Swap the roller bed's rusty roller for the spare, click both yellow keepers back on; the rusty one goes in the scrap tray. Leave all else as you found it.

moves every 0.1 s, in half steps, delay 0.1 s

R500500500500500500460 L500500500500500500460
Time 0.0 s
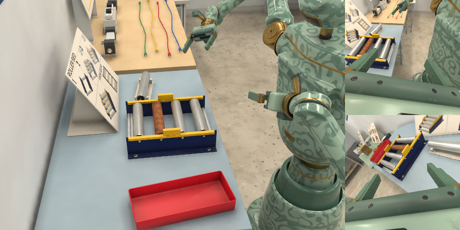C535 R520672609457537417425536555110e602610655 L569649479476540588596523516110e626677403

R495502494497496498460 L492504504498496496460
R482506484494490495460 L478510509496490489460
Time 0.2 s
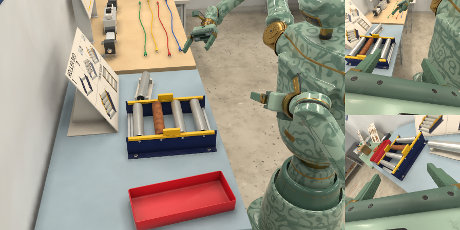C535 R520672609458537417425536555095e602610655 L569649479476540588596523516080e626677403

R465514471489482492460 L459518514493482482464
R451522458484474488464 L443526519491476478500
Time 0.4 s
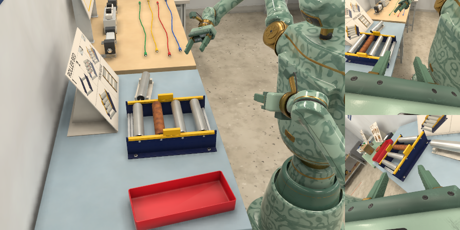C535 R516673606465534413422541548041e595614656 L565651481473544585596517522034e623676404

R440526447484472485500 L436528522490474477500
R432528434485472484500 L436530522488470476500
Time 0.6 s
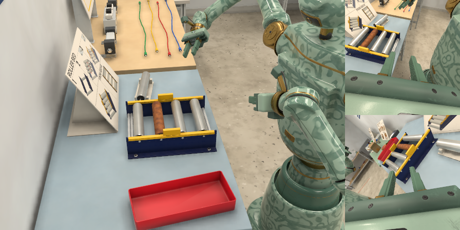C535 R512675602473531409420546539034e590617657 L560654482470548582595512528034e621675404

R430532424493476482500 L436530522487468478500
R432532421505484484500 L437530520486468479500
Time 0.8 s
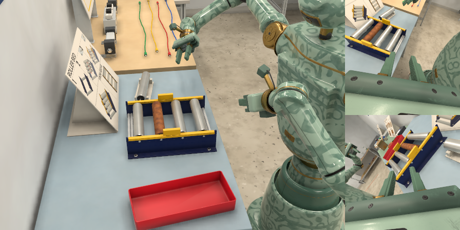C535 R504678595485528405420553528034e579627658 L553657485466555577593505537034e615673406

R438530423517496488500 L437532520487468480500
R446526429523508493500 L437532517487466480500
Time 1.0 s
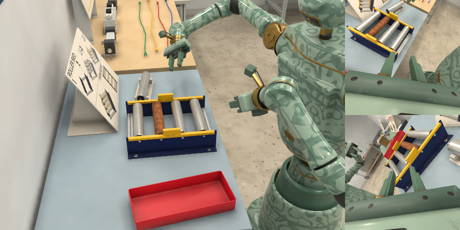C535 R496683585492533406423557527034e567646657 L545661488462562568587499549034e607669409

R457520435529518495500 L437532517486464482500
R468514443531522496500 L438530518486464485500
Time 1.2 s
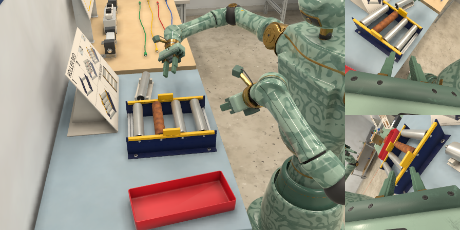C535 R492685579490540409425557533034e565652656 L540664489460567562582496557034e604668410

R476510452532524497500 L441530518488464486500
R483508460533526500500 L440530517488464489500
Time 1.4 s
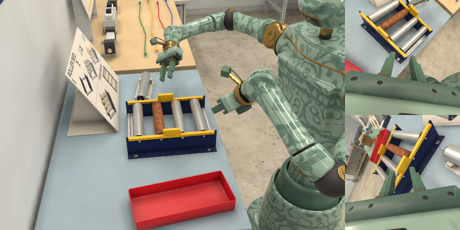C535 R489687574484550415429554545034e563657654 L533667491456572554574494567034e598665413

R488504466532528501500 L441530515488464489500
R495504471530528500500 L441530515488462489500
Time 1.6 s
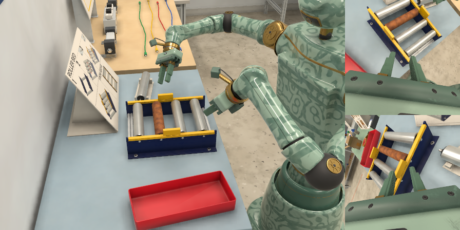C535 R487688570477560423435549558034e560659653 L527671493453576545564494576034e593663417

R497504475531528499500 L442530517489462492500
R497504478530528500500 L444530515490462493500e456490552
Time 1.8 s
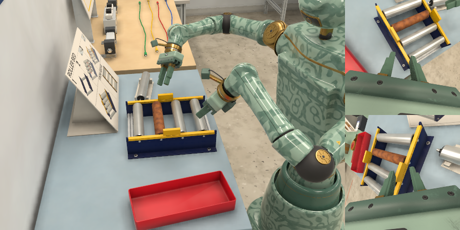C535 R487688567470568433441542569034e558660651 L520674495451580536553495584034e588660422

R497500478530528500500 L444530515492460494500e457490553
R500500480528530499500 L446530515492460494500e461476551
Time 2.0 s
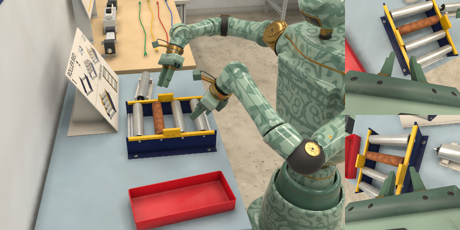C535 R486689564464574444449535579034e555661648 L515677496450582527541496591034e583659427

R502500481528530499500 L449528514492460497500e467462547
R504498485529530502500 L449526514494458498500e467456550
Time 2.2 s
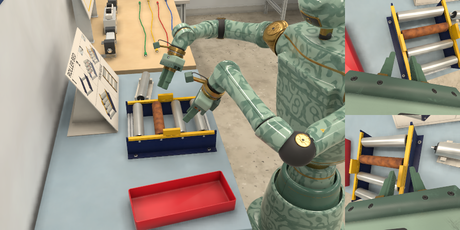C535 R486689562459580455458527587034e551663645 L509680498448584517528498596034e579657432

R505498486527530501500 L450528513497460498500e470458553
R505498486528530499500 L452528511498460499500e473464555
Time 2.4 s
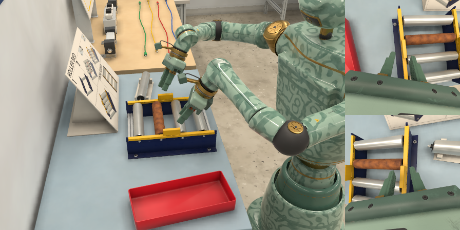C535 R487689561455583468467518593034e546663640 L504684499447585508514500599034e576652438

R505496486526528499500 L456522512500462500500e476468555
R507498488523522500500 L466518512500468500500e481476551
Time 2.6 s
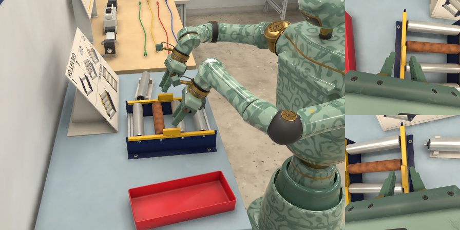C535 R487689559453586482478509597034e541663635 L499687501448585500500500600034e573649443

R506498492516516499500 L477512507500480500500e489484534
hold
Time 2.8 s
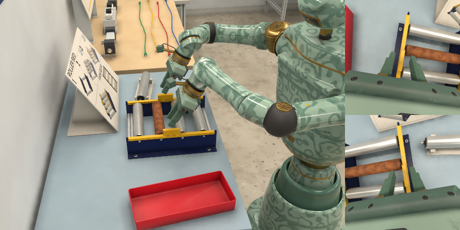C535 R487689558452587491485502599034e537662630 L495689502448585494489500599034e571646449

R503500500503502500500 L500500500500498503500
hold
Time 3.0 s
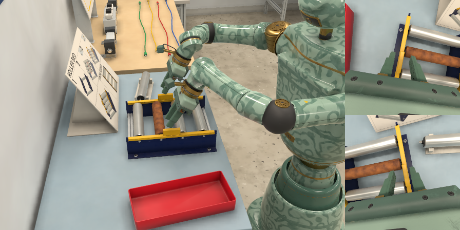C535 R488689558452588494488500599034e535661627 L495689502448585494488500599034e570645451

L502500501500500500500
hold
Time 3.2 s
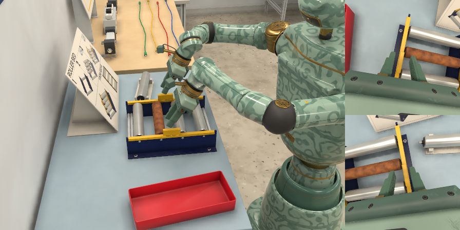C535 R488689558452588494488500599034e535660627 L494689502448585493487500599034e570645451

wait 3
R502498501
hold
L501498498
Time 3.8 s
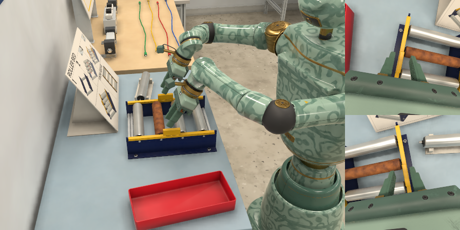C535 R488689558452588494487500599034e535660627 L495689502448585493488500599034e570645451

hold
hold
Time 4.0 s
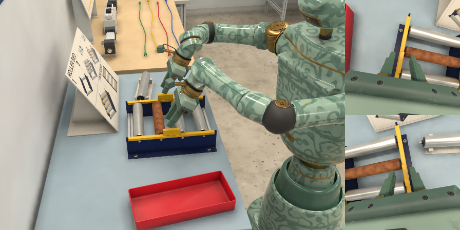C535 R488689558452588494487500599034e535660627 L495689502448585493488500599034e570645451

R503510502e504494508 L504512501
R505524506500502497500e507496510 L506528502500500497500e500506500
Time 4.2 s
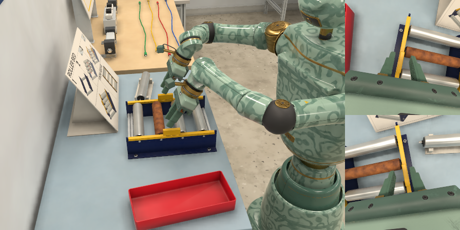C535 R488689558452588494487500599034e535660627 L495689502448585493488500599034e570645451

R505538506e509504512 L506546502e500508500
R504546505e508512509 L504552501500502497500
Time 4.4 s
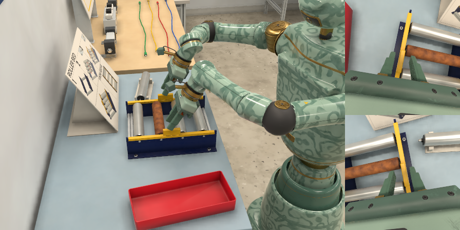C535 R488692559453588494488500599034e536660628 L495693502449586493488500599034e570646451

R503540502 L506546499
R503528500 L504530498
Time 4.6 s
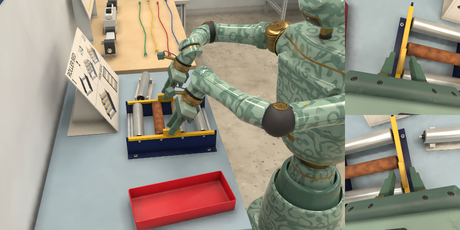C535 R488697559453588494488500599034e537661629 L496699502450586494489501599034e570648451

R503512500 L503514500
L500504500
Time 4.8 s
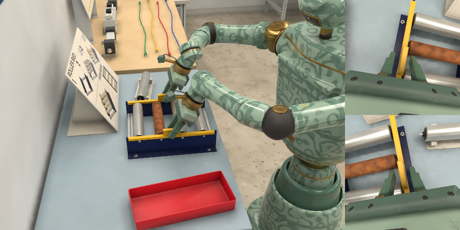C535 R488700559453588494488500599034e537662630 L496701502450586494489501599034e570650450

hold
R500500500
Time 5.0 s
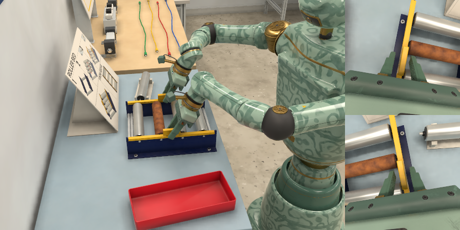C535 R488700559453588494488500599034e537662630 L496702502450586494489501599034e570650450

hold
hold
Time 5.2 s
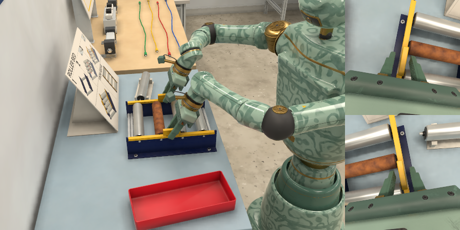C535 R488700559453588494488500599034e537663630 L496702502450586494489501599034e570650451

L502498501
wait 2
L503498500
hold
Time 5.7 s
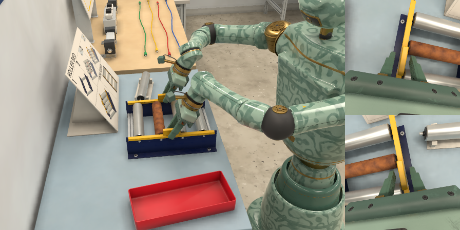C535 R488700559453588494488500599034e537663630 L496702502450586494489501599034e570650450

hold
R503498500500502500466 L500498500500500500466
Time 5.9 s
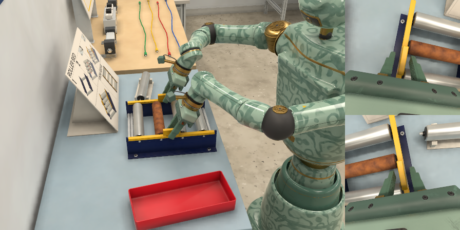C535 R488700559453588494488500599034e537663630 L496702502450586494489501599034e570650450

hold
hold
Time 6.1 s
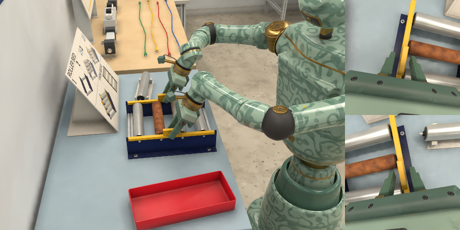C535 R488700559453588495489500599025e537663629 L496702502450586494489501599032e570650450

hold
R501494498 L501494498
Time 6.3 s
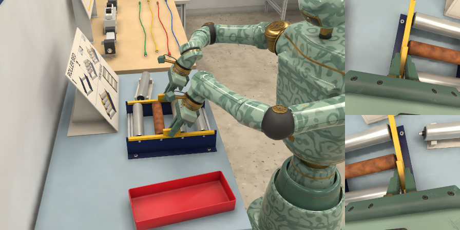C535 R488700559453588495489500599012e537663630 L496701502450586494489500599012e570650450

R500484500 L501486498
R502472501 L501472498
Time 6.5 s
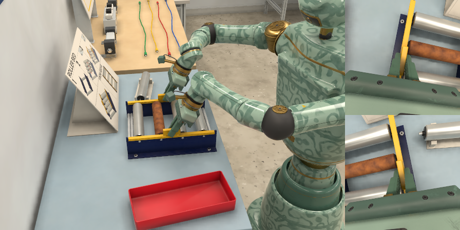C535 R488700559453588495489500599011e537662629 L496701502450586494489500599012e570650451

R500458503 L501454498
R509458524499492502500 L506458479
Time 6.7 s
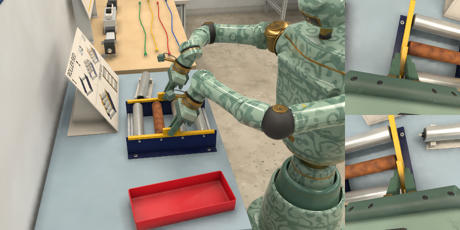C535 R488697559453588495489500599011e537661629 L496699502449586494489500599012e570649450

R521472561500480500500 L509470444
R532498584500472500500 L510494420
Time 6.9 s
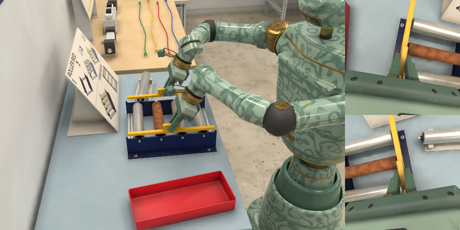C535 R489693561453588494487500599011e537659631 L496695500450586494489501599012e571646449

R534524584500470500500 L513528417
R526556562498478499500 L510562437
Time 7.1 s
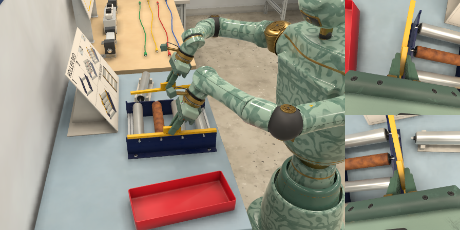C535 R492692569454588489478500597011e545657640 L497693492449586494489500599012e574645442

R515584534 L505584466
R506588512 L503582490
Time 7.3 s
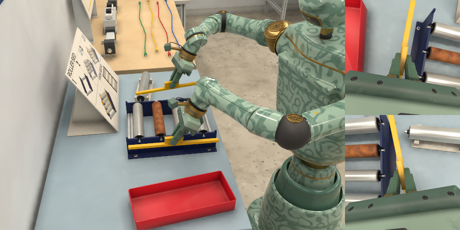C535 R495697576455588485469500595011e553656648 L498699485450586494489500599012e576649437

R503566502 L503560500
R503534500 L502532501
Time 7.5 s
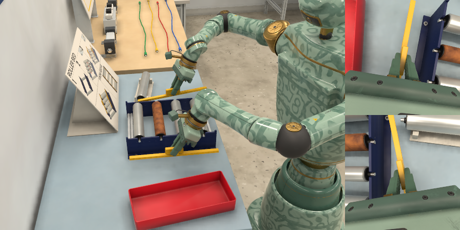C535 R495707578455588484468501595011e555657649 L498709484450586494489501599012e577655436

R504514501
hold
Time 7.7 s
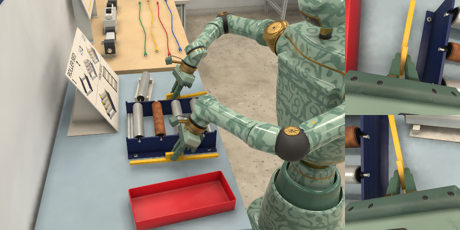C535 R496711578455588484468501595011e555659649 L498713484450586494489501599012e577657436

hold
hold
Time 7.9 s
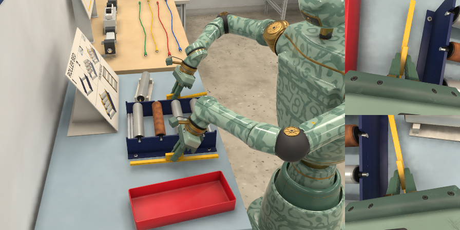C535 R496712578455588484468501595011e555659649 L498713484450586494489501599012e577657437

R499508502502500501500 L502508501502500501500
R499516502 L502518504
R499520502 L502522504
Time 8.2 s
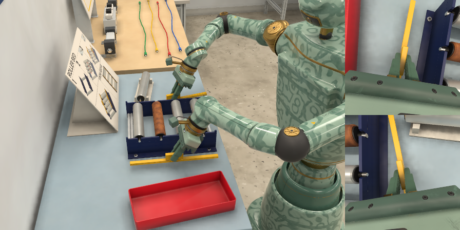C535 R495713578455588485468500595011e555659649 L498714484449586494489500599012e577658437

R499518502 L502518501
R500510500
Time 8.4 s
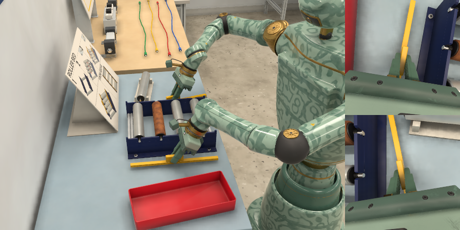C535 R495715578455588485468500595011e555660649 L498716484449586494489500599012e577659437

L501504498
hold
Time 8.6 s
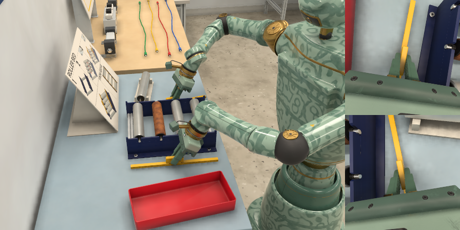C535 R495716578455588485468500595011e555660649 L499717484449586494489500599012e577660437

L502500501
R502500501500500500519 L502498501500500500519
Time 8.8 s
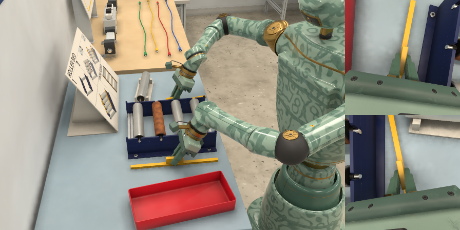C535 R495716578455588485468500595011e555660649 L498718484449586494489500599012e577660437

hold
hold
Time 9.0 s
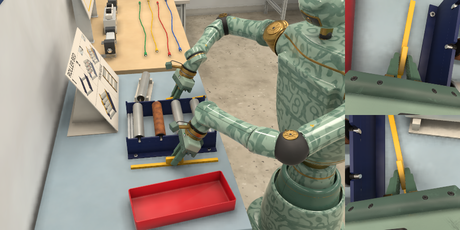C535 R495716578455588485468500595026e555660649 L499718484449586494489500599031e577660437

hold
R501496498 L500496500
R501486498 L500482500
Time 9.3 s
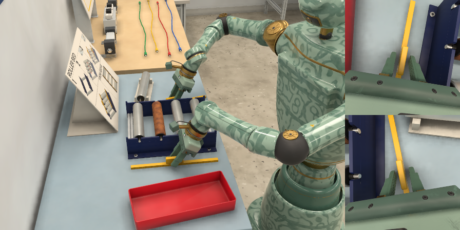C535 R495716578455588485468500595030e555660649 L499718484449586494489500599031e577660437

R500474500 L502464501
R500456500 L502446501500504500500
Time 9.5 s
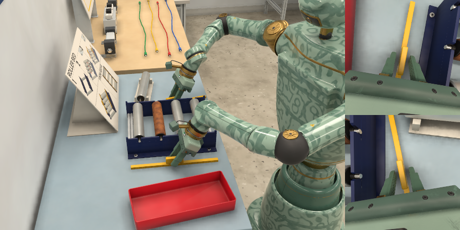C535 R495715578455588485468500595030e555660649 L498716484449586494489500599031e577659437

R500444500500500503500 L502436501497512500500
R500446500505490504500 L499436502495522504500
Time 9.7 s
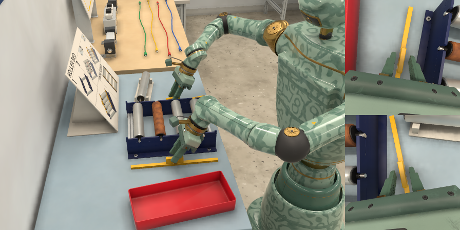C535 R495710578455588485468500595030e555658649 L498709485449586495491500600031e577654436

R500454500509478504500 L499444502492532504500
R499460502511472506500 L498452506492538504500
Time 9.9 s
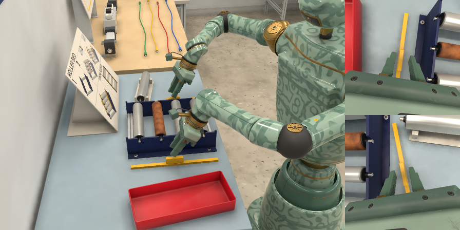C535 R495706578454588485466498594030e555657650 L498704485448585497497502600031e577652435

R498464503512472507522 L498456513492540504522
R492470507512472507500 L497464520492538504500
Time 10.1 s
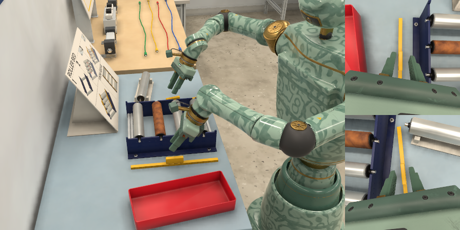C535 R495701578454587484457494590030e556656650 L498699485447584502510505599031e578650433

R486478512512470507500 L495472529491538506500
R481488518514470505500 L493486540489538504500
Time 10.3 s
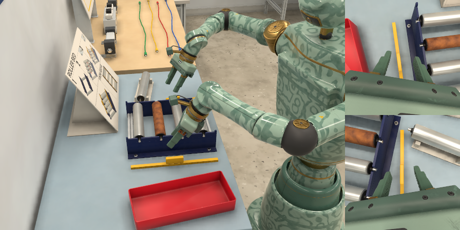C535 R494698579454587483448489585052e556655650 L498695487446584507524508597053e579648433

R477494520512472507500 L492492547490538503500
R475498523512472507500 L491496551492538504500
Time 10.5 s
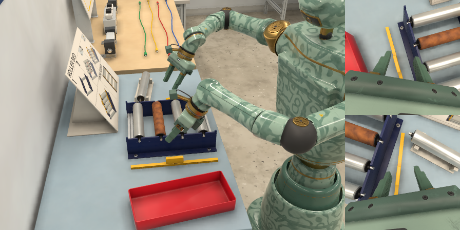C535 R492697581454587482439483578052e557654651 L497694491446583511537512592053e578647434

R472500527512470507500 L490496553491538506500
R472500527512472507500 L490496553491538506500
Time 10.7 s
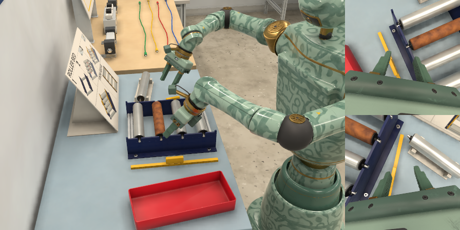C535 R489697584454587481430477568052e558653652 L495693498447583517552516584053e576647438

R472500527512472507500 L490496553492538504500
R471500525512470507500 L493498552492538504500
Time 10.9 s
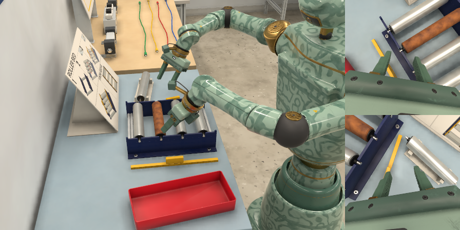C535 R487697586454586481426474562052e558653652 L495693502448583520560519577053e575647440

R471500525512470507500 L493498552491538506500
R473500525512472507500 L493498552491538506500
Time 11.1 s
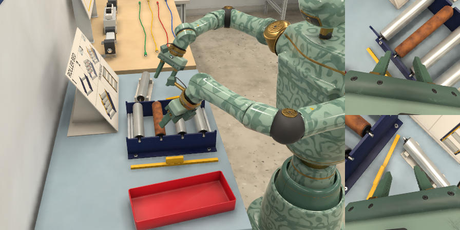C535 R484697589454586480420469552052e558653652 L494693507450583525570522567053e573647443

R473500525512472507500 L492496554492538504500
R472500527512472507500 L493496552492538504500
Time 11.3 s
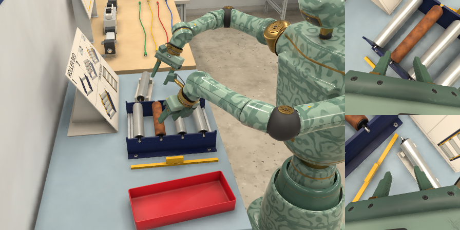C535 R481697591454586479416466542052e559653652 L493693513452583529578526556053e572647447

R472500527512470507500 L493496552491538506500
R473500525512470507500 L493498550491538506500
